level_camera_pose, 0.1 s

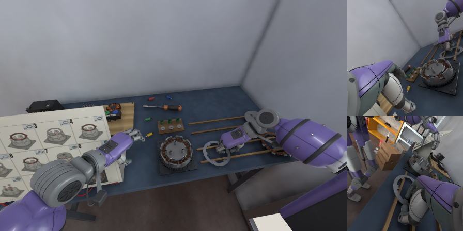R 238 536 269, 4 100 0, -100 4 -8, 10, tips 17 29 106, 18 65 108, 6 43 74, -10 40 66. L -140 426 222, 18 92 34, -44 39 -81, 70, tips 15 -4 125, 21 -89 125, 4 -89 125, -12 -90 122. Base. Camera 539, 0 74 68, 100 0 0
R560634317504600500400504492010t500500500i500500500m500500500r500500500 L465606306518592534456539419070t500500500i500500500m500500500r500500500 B500500500

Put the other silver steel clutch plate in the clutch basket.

R560634317504600500400504492006t501503500i500495500m500500499r500500499 L465607306518592534456539419070t500499500m500499500
